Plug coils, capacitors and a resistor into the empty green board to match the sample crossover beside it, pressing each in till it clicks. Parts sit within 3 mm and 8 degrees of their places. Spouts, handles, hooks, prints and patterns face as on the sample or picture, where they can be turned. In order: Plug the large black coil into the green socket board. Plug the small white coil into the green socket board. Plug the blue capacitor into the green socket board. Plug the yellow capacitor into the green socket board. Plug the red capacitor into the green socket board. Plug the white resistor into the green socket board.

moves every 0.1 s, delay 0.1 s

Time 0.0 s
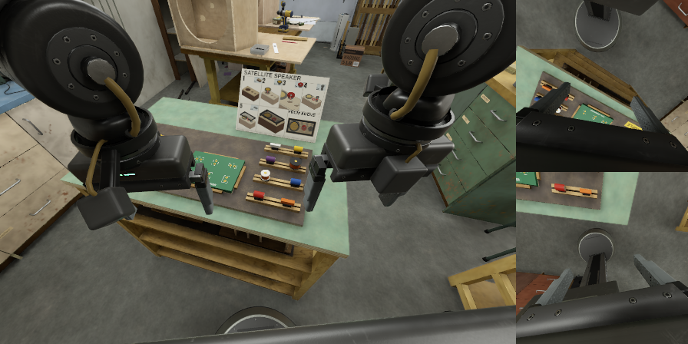C547 R533561287500600500600500508110e598484297 L465565286500600500400500492110e401485288

hold
B500500496
B501500486
B503500472
B505500458
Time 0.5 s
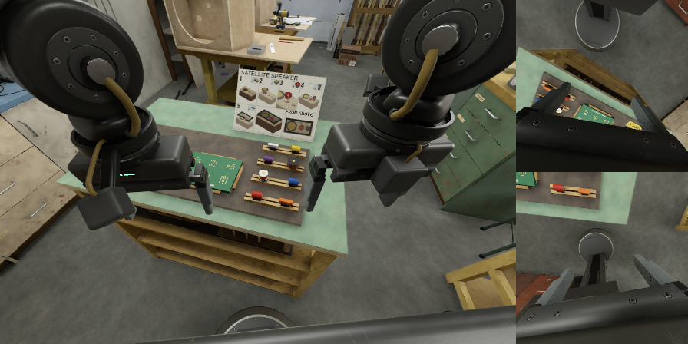C547 R533561288500600500600500508110e597484298 L465565286500600500400500492110e401485287

B505500447
R502500501 L502500501 B506500436
R502500499 L502500500 B507500430
B508499424
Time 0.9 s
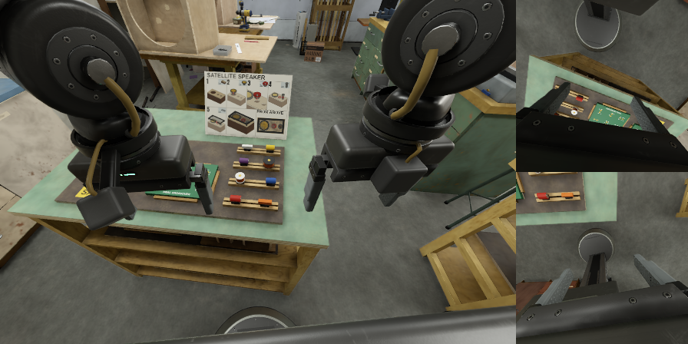C547 R533561287500600500600500508110e596484299 L465565286500600500400500492110e399485285

B508499422
B508499422
B507499426
B506499432
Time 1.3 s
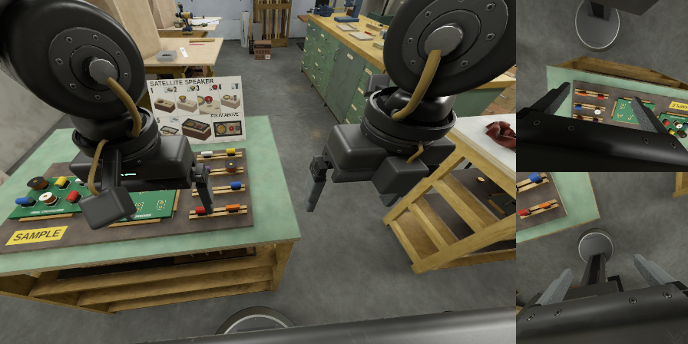C547 R533561287500600500600500508110e596484299 L465565286500600500400500492110e399485285

B506500440
B505500450
B504500462
B502500475
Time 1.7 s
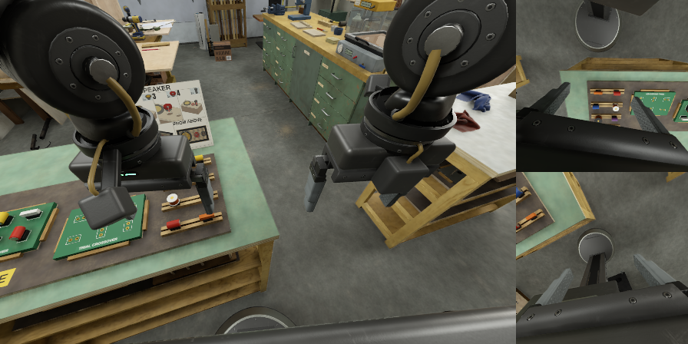C547 R533561287500600500600500508110e596484298 L465565286500600500400500492110e400485286

hold
R498500500 L498500499
hold
hold
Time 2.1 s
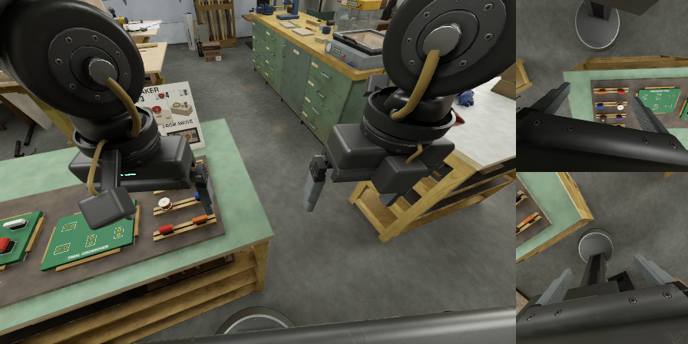C547 R533561287500600500600500508110e598484297 L465565286500600500400500492110e401485288

hold
hold
hold
hold
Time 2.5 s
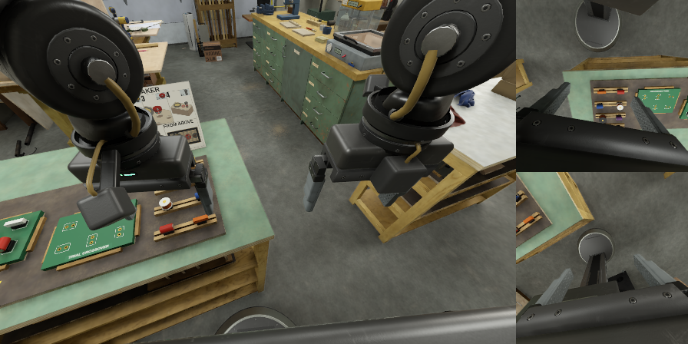C547 R533561287500600500600500508110e597484297 L465565286500600500400500492110e401485288

hold
L499501500500499500460
L499502502500499500460
L499504506500497500460
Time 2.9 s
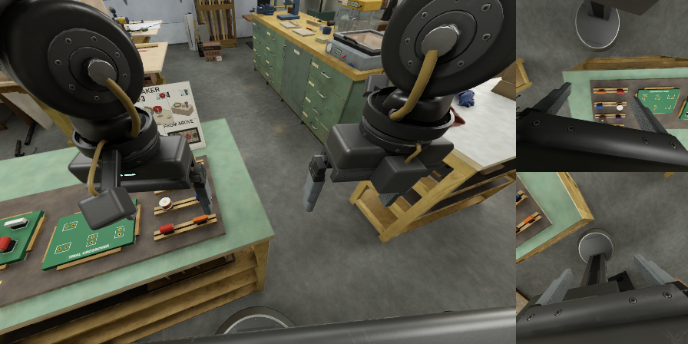C547 R533561288500600500600500508110e598484297 L465565286500600500400500491099e401485288

L497506509500494500500
L495510514500490500500
L493514518500487500500
L492518522500484500500
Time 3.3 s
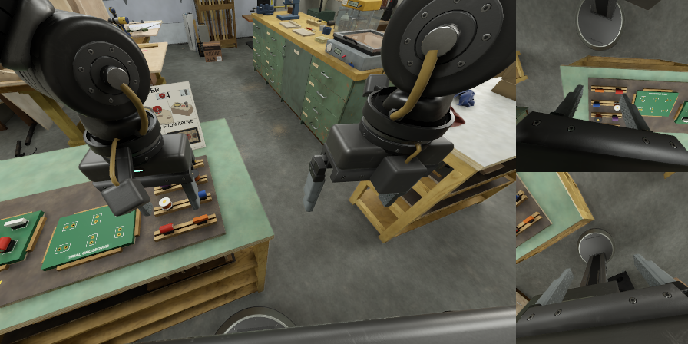C547 R533561288500600500600500508110e597484297 L463569291500600500402500481066e400487290

L492520526501482500500e497510507
L492520527501481500500e498505504
L491520527501480500500e497508506
L490521527500480500500e496515511
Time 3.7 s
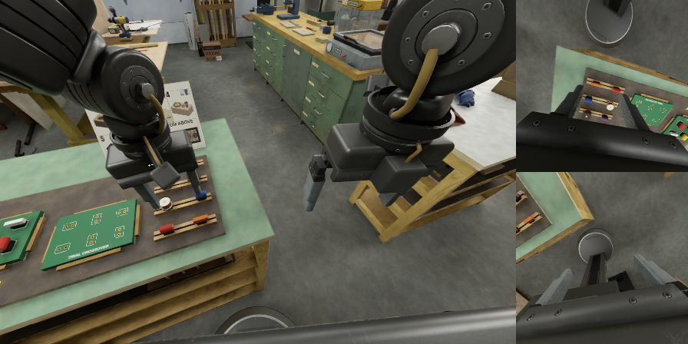C547 R533561287500600500600500508110e598484297 L460577301500600500410500457066e399492293

L490521527500481500500
L490521528500481500500
L491521528501481500500
L492521527501480500500e499514509
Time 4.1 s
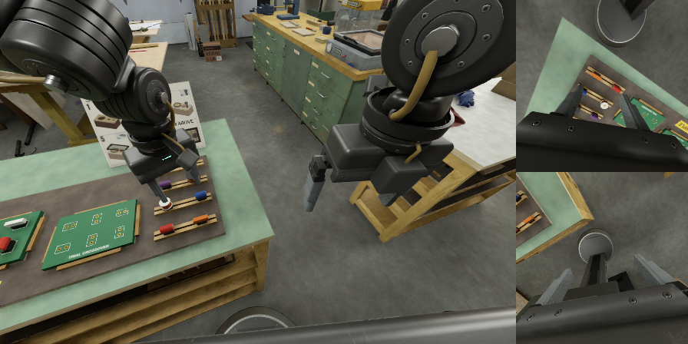C547 R533561287500600500600500508110e598484297 L456584311500600499423500436066e398499298

L492521527501480500500e502507505
L491521527500480500500e503508506
L491520527501481500500
L491521528501481500500
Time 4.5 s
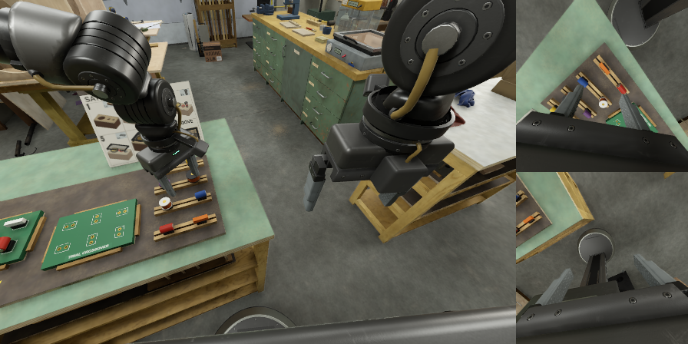C547 R533561288500600500600500508110e597484297 L452594324500600499447499415066e398503302

L490521528500481500500
L490521528500480500500
L491521527501480500500
L492521526501481500500
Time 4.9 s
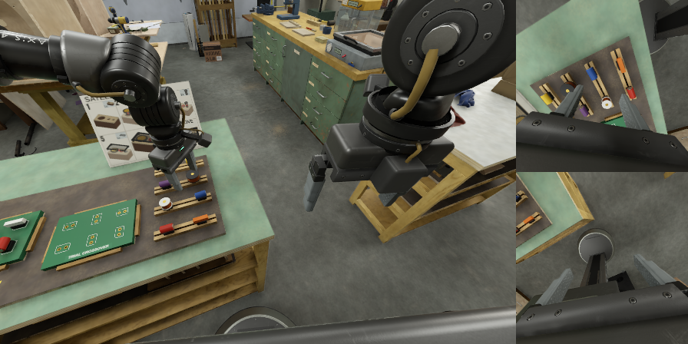C547 R533561287500600500600500508110e598484297 L448603335500600499472499404066e398511306

L491521527501481500500
L491521528500481500500
L491521528500481500500
L491521527500481500500
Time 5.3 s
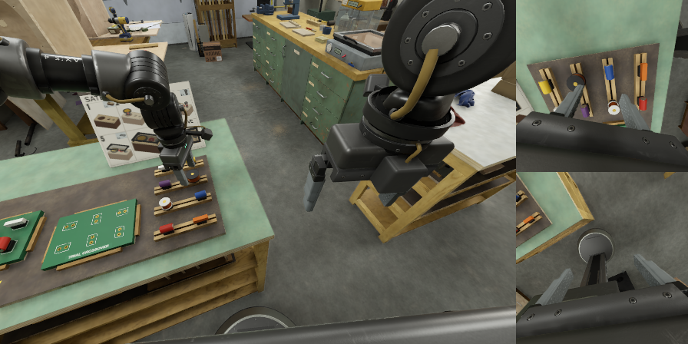C547 R533561288500600500600500508110e598484297 L444612346500600499500499400066e399519310

L491520525501481500500
L493518523501483500500
L494515520501486500500
L495511515501490500500
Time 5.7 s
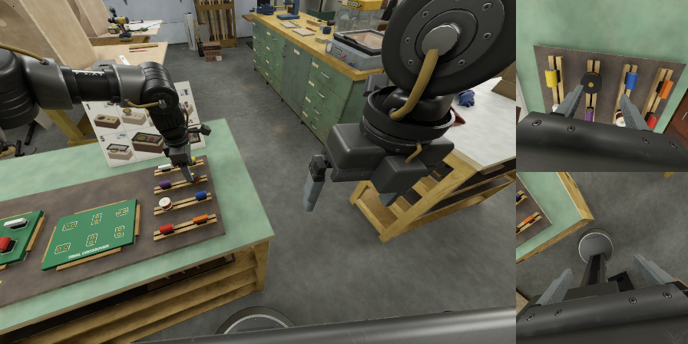C547 R533561287500600500600500508110e598484297 L441620356500600500525500403066e402527314

L496508510500492500500
L498504506
L499502503500498501500
hold
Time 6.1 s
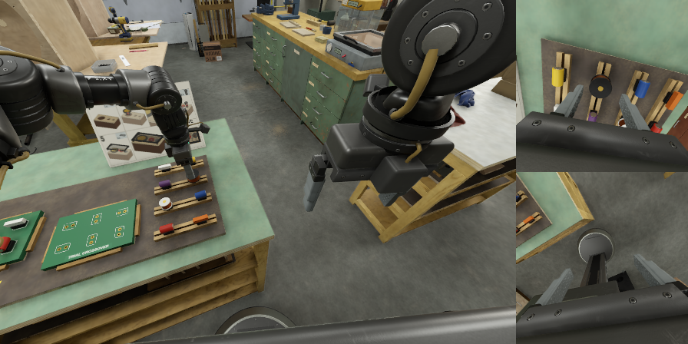C547 R533561287500600500600500508110e598484297 L440623360500600500534499406066e404530315

hold
hold
L500502500501500499500
L500506501
L499515501
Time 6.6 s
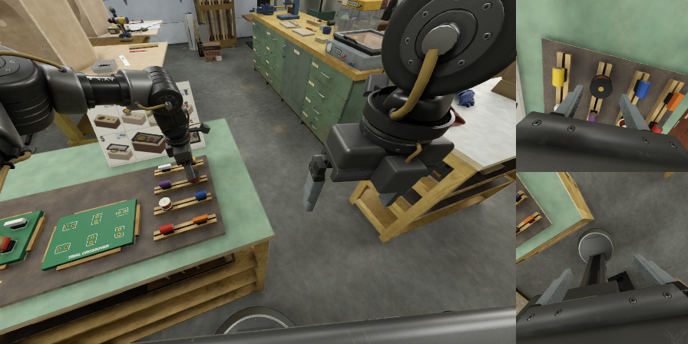C547 R533561287500600500600500508110e598484297 L440623361500600500534500406066e404531316

L499522502
L500526501
L500525501
L500518500
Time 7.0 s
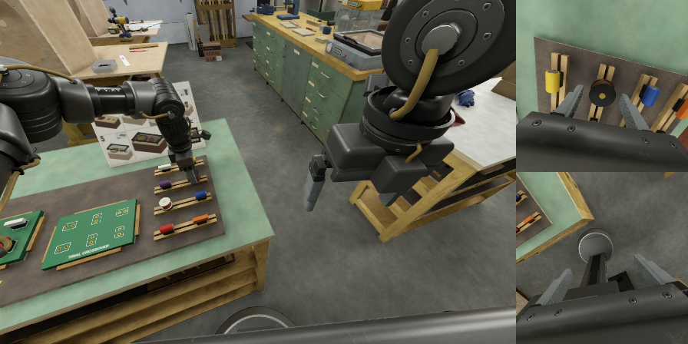C547 R533561287500600500600500508110e598484297 L439631361500600500534500406066e405536317

L500509500
L500503500
hold
hold
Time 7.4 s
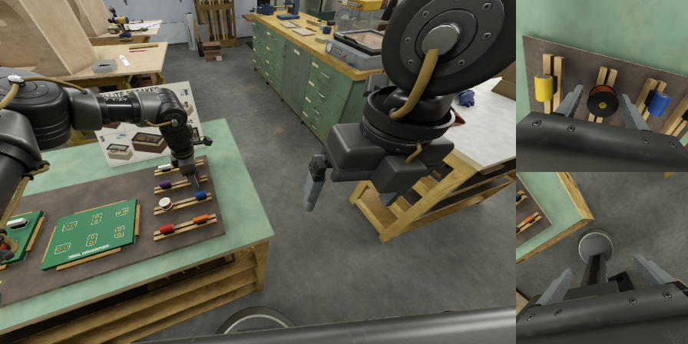C547 R533561288500600500600500508110e598484297 L440636361500600500534500406066e405539317

hold
L499500500500500500460
L499500500500500500460
L500500500500500500460
L500500499500500500460
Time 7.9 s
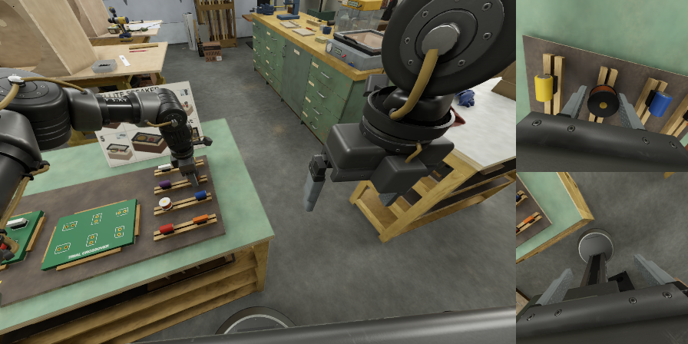C547 R533561287500600500600500508110e598484297 L439636361500600501534500406055e405539317

L500500500500500500490
L500500500500500500490
L500500500500500500490
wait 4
L500498500
L500495500
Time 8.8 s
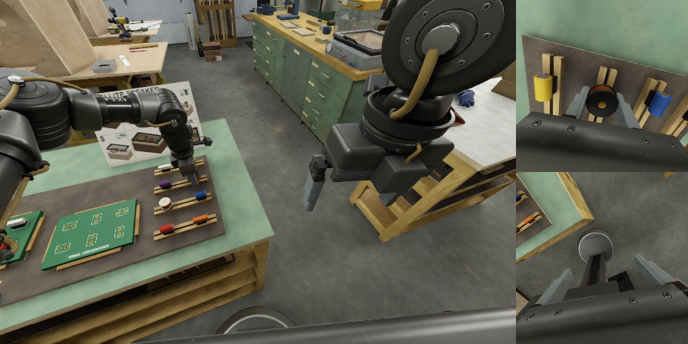C547 R533561287500600500600500508110e598484297 L439636361500600501534500406046e405540317

L500489500
L499482499
L495476497
L490473494
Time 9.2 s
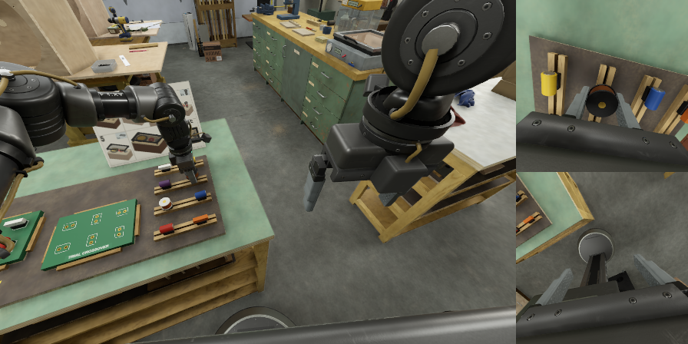C547 R533561287500600500600500508110e598484297 L439631361500600501534500406046e404537317

L481474490
L473476486
L464483481
L457490476
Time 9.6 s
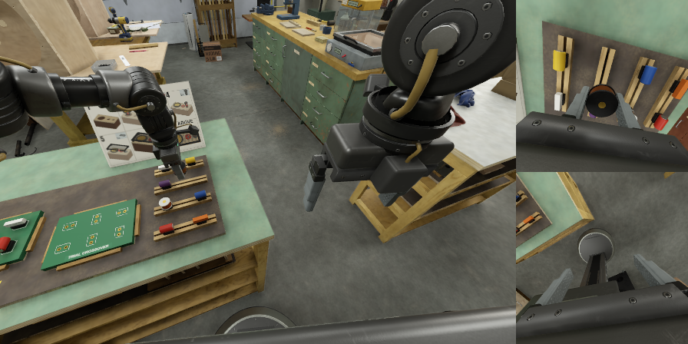C547 R533561287500600500600500508110e598484297 L430621356500600501534501406046e396530312

L452496474
L450499473
L450500472
L449500472
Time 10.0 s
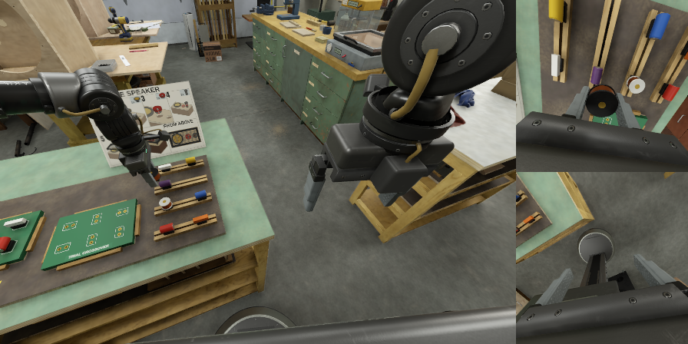C547 R533561287500600500600500508110e598484297 L411619346501600501534500406046e379528301

L450499473
L449499472
L449499473e470499463
L449500472
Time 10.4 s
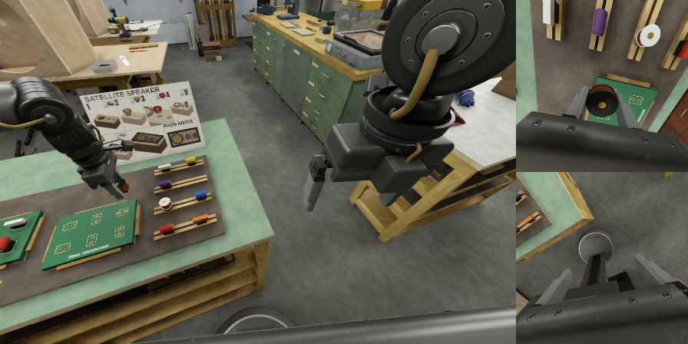C547 R533561287500600500600500508110e598484297 L393619336501600501534500406046e363529286

L450499473
L451500473
L453502474
L456504476
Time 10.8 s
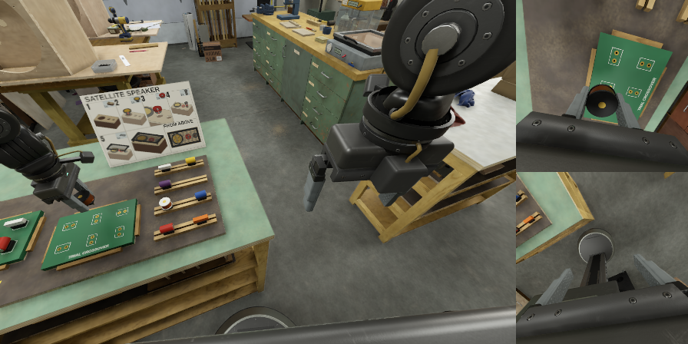C547 R533561288500600500600500508110e598484297 L370620323501600501534500406046e352530270

L463506480
L470508484
L480509489
L488508494
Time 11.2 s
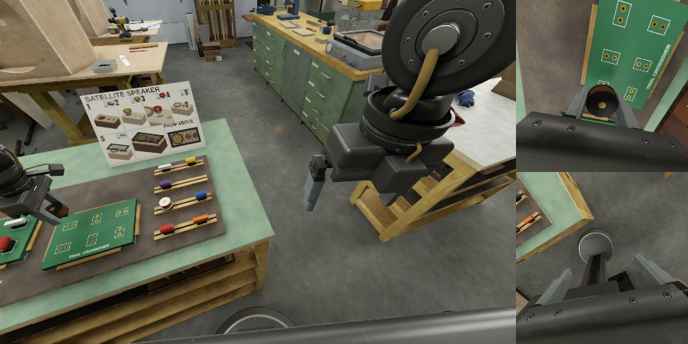C547 R533561288500600500600500508110e598484297 L355623315501600500534500406046e346535259

L495505497
L498503499
hold
hold
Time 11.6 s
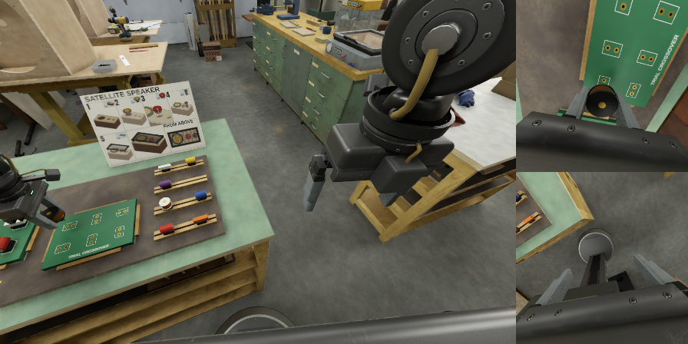C547 R533561287500600500600500508110e598484297 L353625314500600500534500406046e345536257

hold
L502504500
L503510499499500501500
L503513499
L502513500500500500500
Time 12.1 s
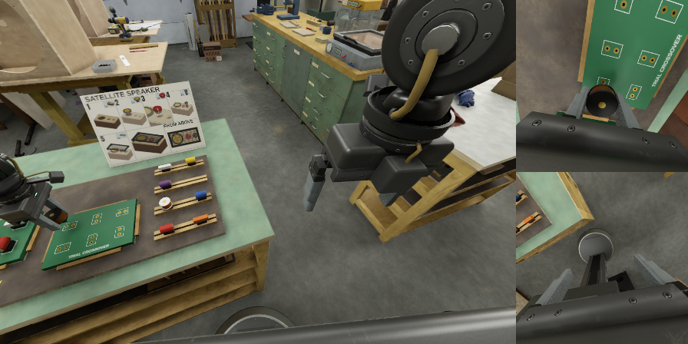C547 R533561288500600500600500508110e598484297 L354628314500600499534500406046e345537258

L501510500
L500508500
L500506500
L500507500
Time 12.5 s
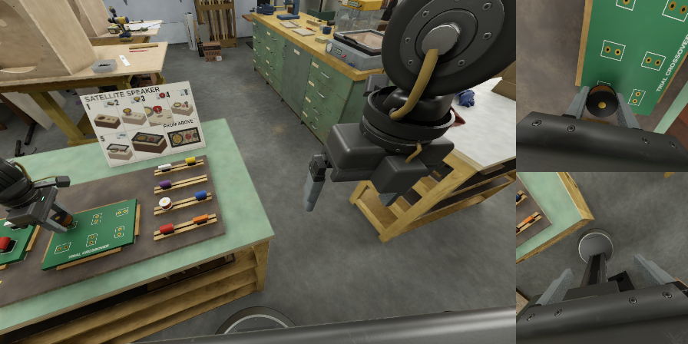C547 R533561288500600500600500508110e598484297 L354632314500600500534500406046e345539259

hold
hold
hold
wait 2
L500504500
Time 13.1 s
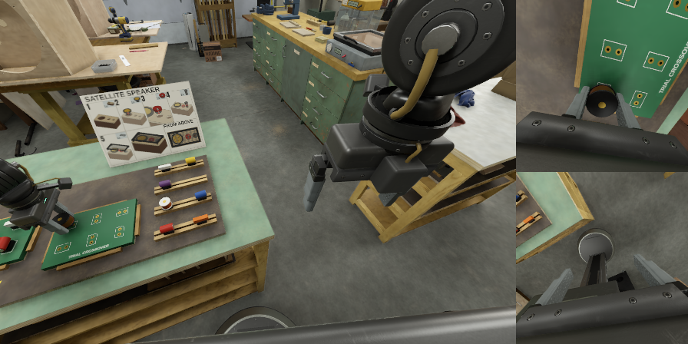C547 R533561288500600500600500508110e598484297 L354633314500600500534500406046e345540259

L500509500
L500512499e500508502
L500514499e500511502
L500517499e499512501
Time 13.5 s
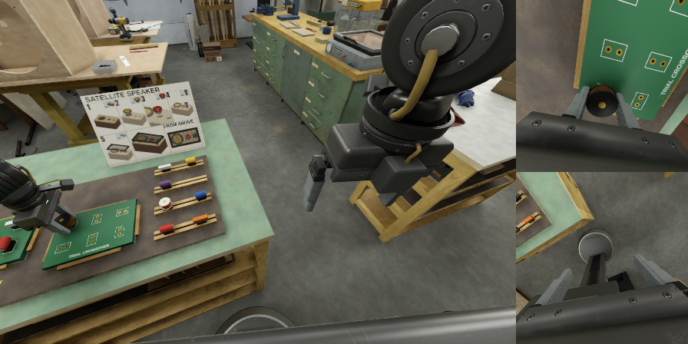C547 R533561288500600500600500508110e597484298 L353635315500600501534501406046e345541260

L500520499e500511502
L500521499e500509502
Le501509503
hold
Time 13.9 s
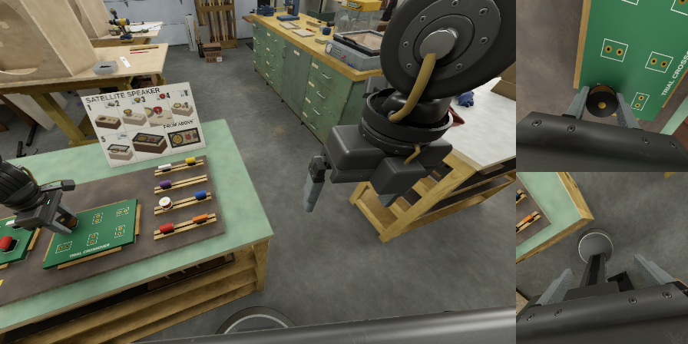C547 R533561288499600500600501508110e596484298 L353635316499600501534501406046e344543261

hold
hold
L500511499
L500503499
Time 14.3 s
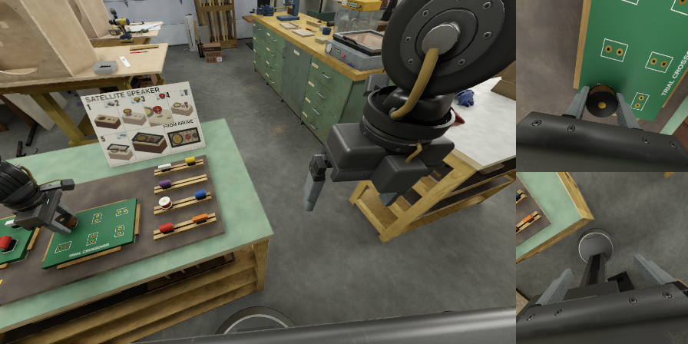C547 R533561288499600500600501508110e597484298 L353635316499600501534501406046e344543261

L500499500
L500497500
hold
hold
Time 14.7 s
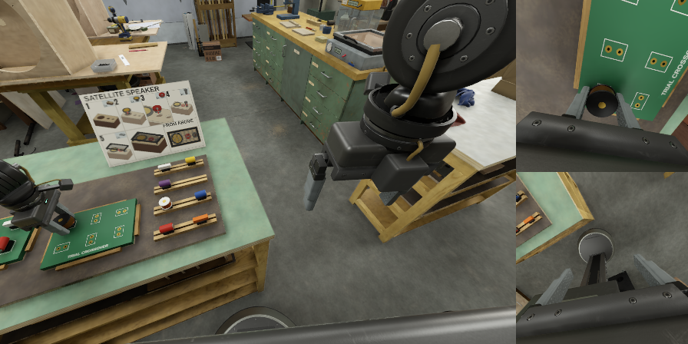C547 R533560287500600500600500508110e598483296 L354634314500600500534500406046e345542258

L501497500
hold
hold
hold
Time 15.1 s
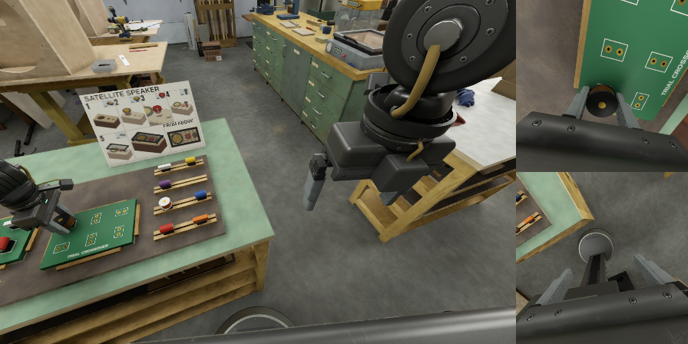C547 R533560287500600500600500508110e598483296 L354634314499600500534500406046e345542259

L501499500500500499517
L501501500
hold
hold
L500500499
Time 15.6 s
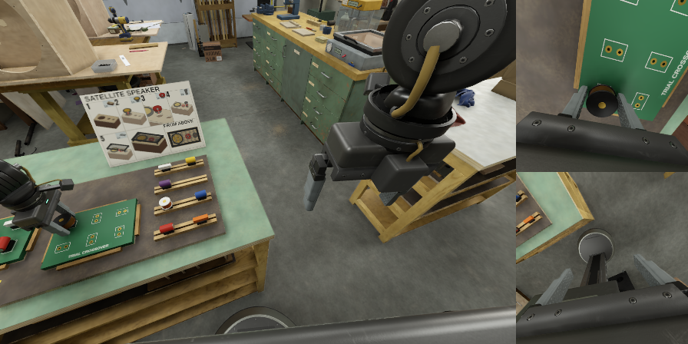C547 R533560288500600500600500508110e598483297 L354635314500600501534501406060e345543259

hold
hold
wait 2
L500498500
L501496500
